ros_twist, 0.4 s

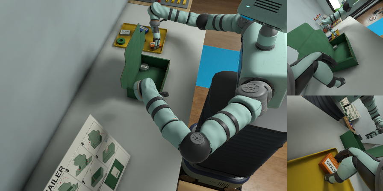R 558 -297 817, 14 7 -99, -43 90 0, 43, tips 13 11 105, 17 68 106, 3 65 105. L 477 187 942, -8 -4 -100, -41 91 0, 40, tips 13 -13 104, 17 -66 105, 3 -66 105. Base. Camera 326 817 1812, 16 -58 -80, -96 -27 1

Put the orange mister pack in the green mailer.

right_twist: {linear: {x: 0.000, y: 0.000, z: 0.041}, angular: {x: 0.00, y: 0.00, z: 0.00}}
right_gripper: {position: 0.040}
right_thumb: {thumb_x: 0.000, thumb_y: 0.004, thumb_z: 0.000}
right_index: {index_x: 0.000, index_y: -0.012, index_z: 0.000}
right_middle: {middle_x: 0.000, middle_y: 0.000, middle_z: 0.000}
left_twist: {linear: {x: 0.000, y: 0.000, z: 0.000}, angular: {x: 0.00, y: 0.00, z: 0.00}}
left_gripper: {position: 0.040}
left_thumb: {thumb_x: 0.000, thumb_y: 0.000, thumb_z: 0.000}
left_index: {index_x: 0.000, index_y: 0.000, index_z: 0.000}
left_middle: {middle_x: 0.000, middle_y: 0.000, middle_z: 0.000}
cmd_vel: {linear: {x: 0.000, y: 0.000}, angular: {z: 0.000}}
